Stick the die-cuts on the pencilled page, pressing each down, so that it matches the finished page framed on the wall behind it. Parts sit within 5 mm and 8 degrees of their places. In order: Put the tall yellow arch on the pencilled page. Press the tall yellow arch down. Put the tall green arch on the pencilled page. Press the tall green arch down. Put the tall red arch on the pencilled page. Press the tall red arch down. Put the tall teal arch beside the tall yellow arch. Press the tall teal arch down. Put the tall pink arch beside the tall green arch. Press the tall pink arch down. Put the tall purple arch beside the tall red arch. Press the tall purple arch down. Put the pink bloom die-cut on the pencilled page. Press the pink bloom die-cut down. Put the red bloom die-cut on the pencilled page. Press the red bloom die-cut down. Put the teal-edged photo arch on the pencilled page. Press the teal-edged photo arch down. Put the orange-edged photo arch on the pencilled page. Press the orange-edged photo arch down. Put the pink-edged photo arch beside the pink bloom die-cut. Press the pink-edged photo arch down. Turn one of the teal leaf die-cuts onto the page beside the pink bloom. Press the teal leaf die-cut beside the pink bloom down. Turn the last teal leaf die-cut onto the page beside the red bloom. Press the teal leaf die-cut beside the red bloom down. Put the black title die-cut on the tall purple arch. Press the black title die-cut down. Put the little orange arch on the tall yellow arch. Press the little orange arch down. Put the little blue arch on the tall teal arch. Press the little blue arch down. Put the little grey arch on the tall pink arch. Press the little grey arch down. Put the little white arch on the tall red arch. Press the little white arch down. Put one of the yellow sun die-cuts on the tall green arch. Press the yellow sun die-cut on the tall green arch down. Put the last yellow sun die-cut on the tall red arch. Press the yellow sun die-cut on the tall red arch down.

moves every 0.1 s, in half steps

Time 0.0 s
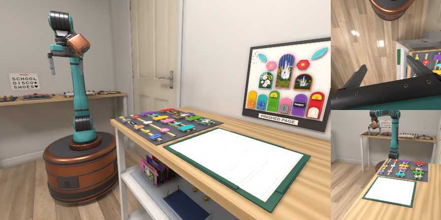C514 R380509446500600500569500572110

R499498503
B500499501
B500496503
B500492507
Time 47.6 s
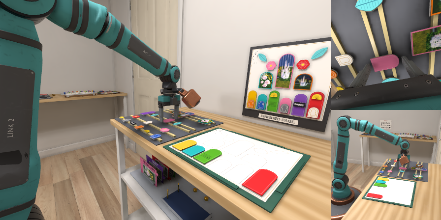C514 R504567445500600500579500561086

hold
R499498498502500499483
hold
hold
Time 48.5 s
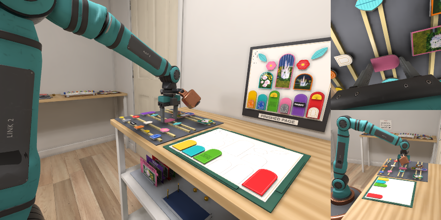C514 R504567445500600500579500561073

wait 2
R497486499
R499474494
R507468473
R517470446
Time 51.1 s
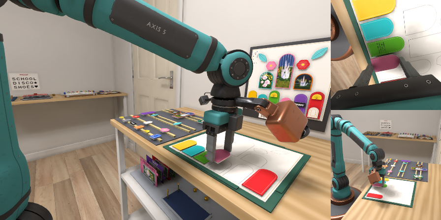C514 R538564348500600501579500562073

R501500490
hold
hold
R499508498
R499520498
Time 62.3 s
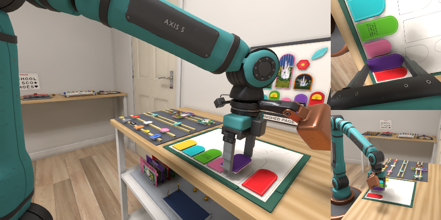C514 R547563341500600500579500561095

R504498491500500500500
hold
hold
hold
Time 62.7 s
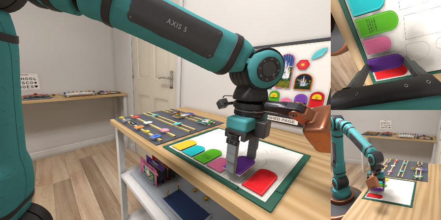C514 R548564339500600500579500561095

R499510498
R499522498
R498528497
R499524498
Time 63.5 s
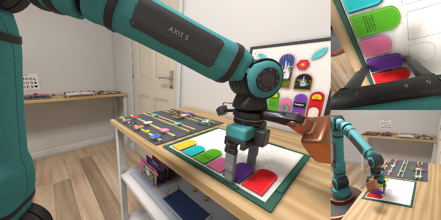C514 R548569339500600500579500561102

hold
R499494498
R499488498
R499480498
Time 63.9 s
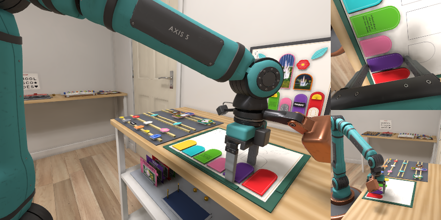C514 R548568339500600500579500561102

R497482499
R497486499500500500460
R497494499500500500460
R497498499500500500460
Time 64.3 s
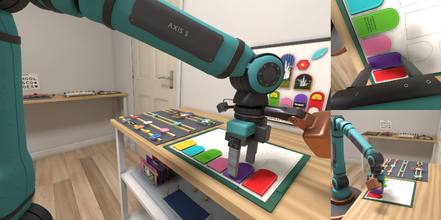C514 R548566339500600500579500561070

R497504499500500500467
R497508499
R497510499
R497510499
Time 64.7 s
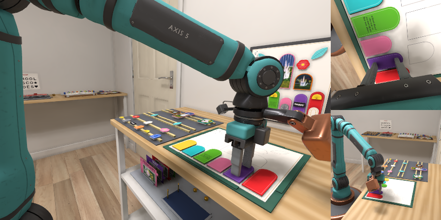C514 R548568339499600500579500561048

R497506499
hold
hold
R497488499
R497476502500498500500
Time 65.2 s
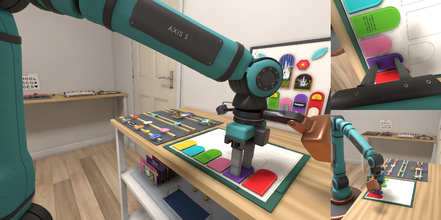C514 R548568339500600500579500561048

R490470510500484500500
R481472523500470500503
R469478539500458500500
R462482550500452500500
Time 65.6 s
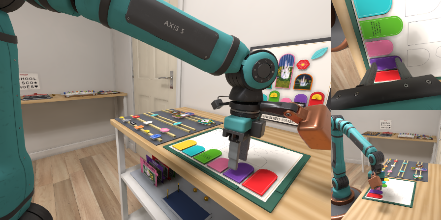C514 R546564342500600500570500571051

R457484557502450499500
R455484558502450499500
R456484560502452499500
R456486560500452500500
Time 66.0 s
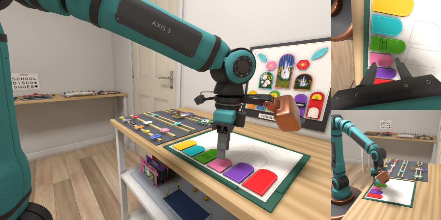C514 R539562352500600500548500588051

R456486560500452500500
R455488558500452500500
R455488558503452501500
R455490558503452501500
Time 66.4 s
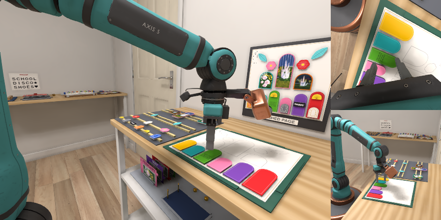C514 R532560362500600499522500598051

R456490560503450501500
R456492560500450500500
R456494560500452500500
R456494560500452500500
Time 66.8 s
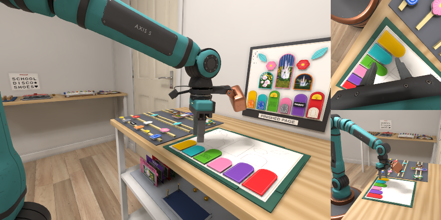C514 R525559371500600500494500600051

R455494558503452501500
R455494558503452501500
R455494558503452501500
R456496560500452500500
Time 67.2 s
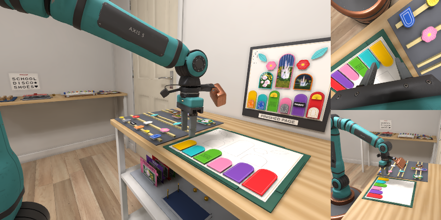C514 R519559380500600500470500595051

R456498560500452500500
R456500560500452500500
R455500558501452502500
R455500558501452502500
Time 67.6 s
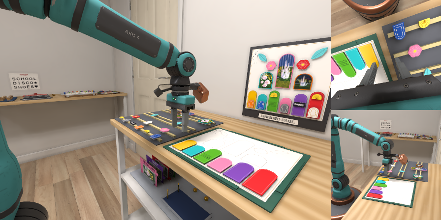C514 R511559391500600499442501582051

R455502558503452501500
R455502558503450501500
R455504558502450499500
R457504557500450500500
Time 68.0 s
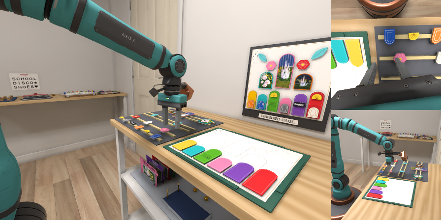C514 R504559401500600500422500562051

R463506552500452500500
R470506540501454502500
R480504525501468502500
hold
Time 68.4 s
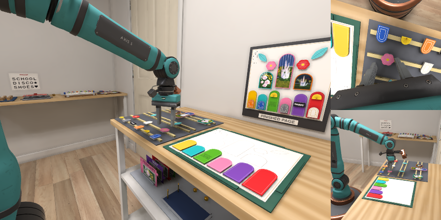C514 R499561408500600500408500540051

hold
hold
hold
R497516499502500499500
R497532499502498499500
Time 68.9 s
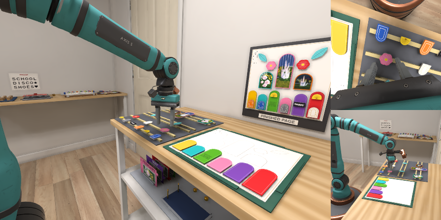C514 R499561409500600500407500538051

R497538499
R497530499
R497516499
hold
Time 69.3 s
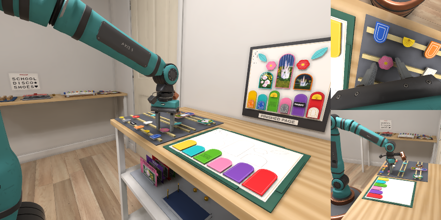C514 R499567409500600500407500537051

hold
R499498498500500500483
hold
hold
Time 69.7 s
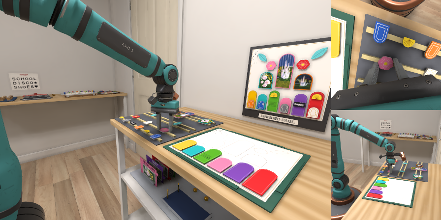C514 R499567409500600500407500537038

hold
hold
R497496499500500500495
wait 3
R499486498
R503474498
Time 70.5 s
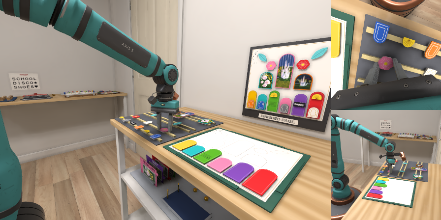C514 R499567409499600500407499537038

R523466491
R548466484
R580472474
R602474469
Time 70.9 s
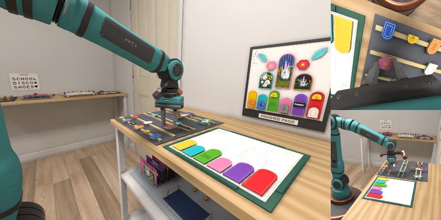C514 R503562408499600500407499537038

R616480465
R621484462
R624488463
R623494461
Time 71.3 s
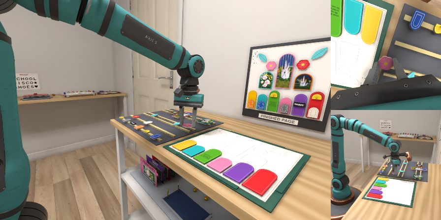C514 R524559402499600501407499537038

R621500462499502498500
R621506462
R620512463
R618516464
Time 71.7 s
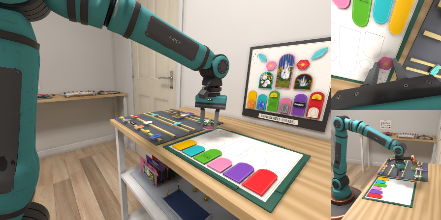C514 R545560396499600500407499538038

R604520468
R583520472
R550514483
hold
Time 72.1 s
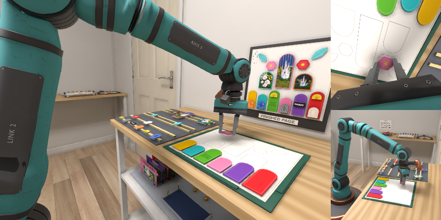C514 R559563392499600500407499538038

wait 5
R498496501
hold
hold
R497508499
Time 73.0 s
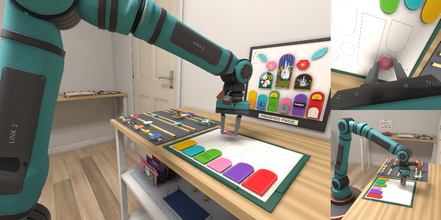C514 R561564391500600500407500538038

R497520499
R497526499
R497524499
hold
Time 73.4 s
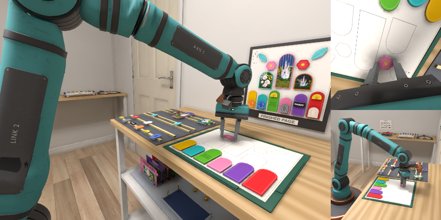C514 R561568391500600500407500538038

R497506499500498500510
R499498498500498500507
hold
hold
R497496499
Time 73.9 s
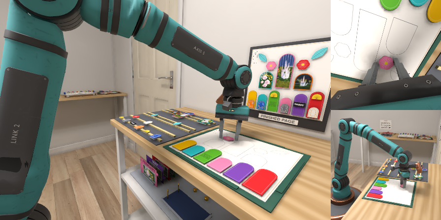C514 R561569391499600500407500537045

R497488499
R497480499
R497480499
R497486499502500499460
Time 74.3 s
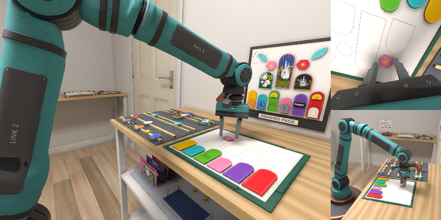C514 R561566391499600500407500537045

R499494498502500499460
R499498498500500500465
R499502498
R497506499
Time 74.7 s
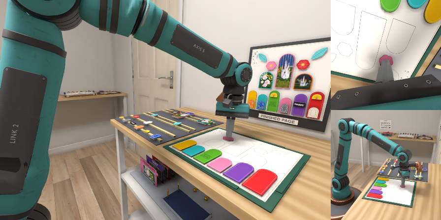C514 R561567391499600500407499537000

R497510499
R497510499
hold
R499502498
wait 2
R499488498
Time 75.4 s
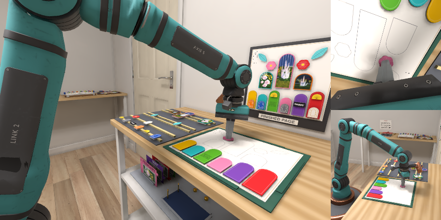C514 R561568391499600500407499537000

R494474501500502500500
R474468515500512500500
R446468534501522497540
R415474556501530497540
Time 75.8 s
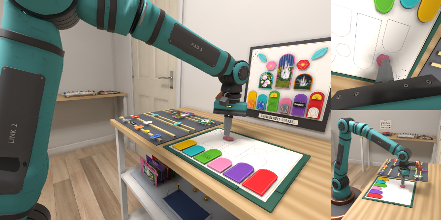C514 R558565393499600500409499542006

R393476571500532500540
R380478581500532500524
R375480584500534500500
R375482584500534500500
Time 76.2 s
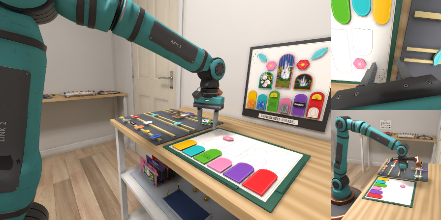C514 R540561406500600500418500558051

R374484582501534502500
R375486584501534502500
R374488585503532501500
R374488585502534499500
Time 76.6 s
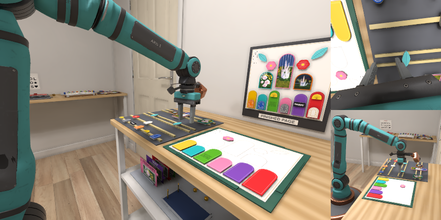C514 R520559419500600500431500572051

R374492585502532499500
R375492584500534500500
R375496584501534502500
R375498584501534502500
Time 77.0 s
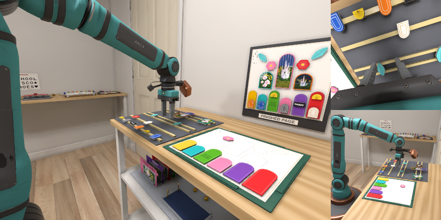C514 R500559433501600500446501584051

R373498583501532502500
R374500585501532502500
R374500585501534502500
R374504585501534502500
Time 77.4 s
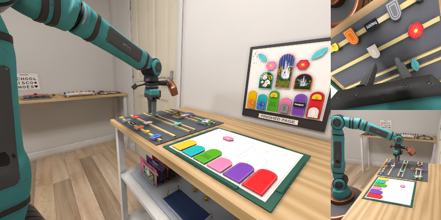C514 R479559447500600500463500593051

R377506583502534499500
R393508574502532499500
R414508559500532500500
R447504536501522502500
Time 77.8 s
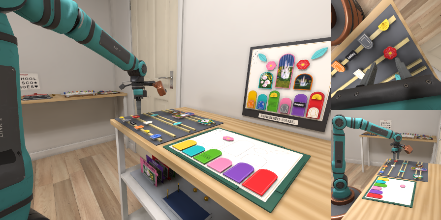C514 R461560460501600500481500598051

R473502518
hold
hold
hold
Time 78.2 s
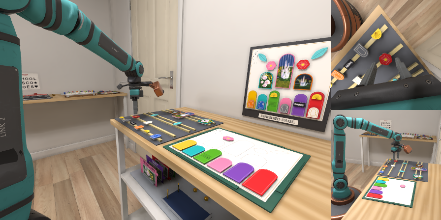C514 R458561462500600500486500599051

hold
hold
R501498497
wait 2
R501516497
R501532497500498500500
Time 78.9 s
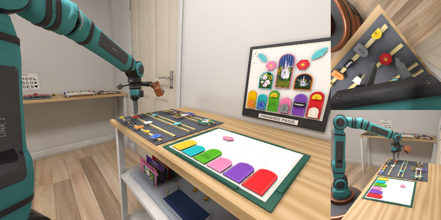C514 R458561462500600500486500599051

R501540497
R501530497
R499516498
hold
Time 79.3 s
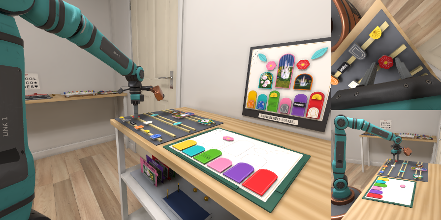C514 R458567462500600500485500599051

hold
hold
R499498498500500500483
hold
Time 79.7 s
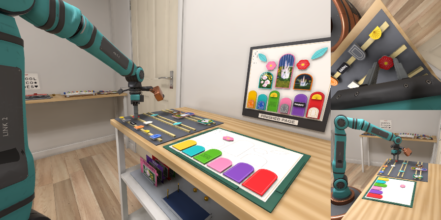C514 R458567462500600500485500599038

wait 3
R500498500500500500495
hold
hold
R499484498
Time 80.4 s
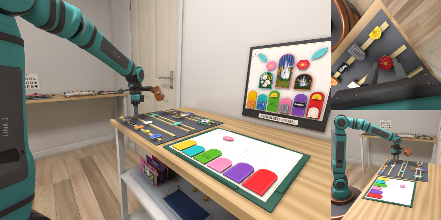C514 R458567462500600500485500599038

R503474494
R521468481
R545474462
R573480442
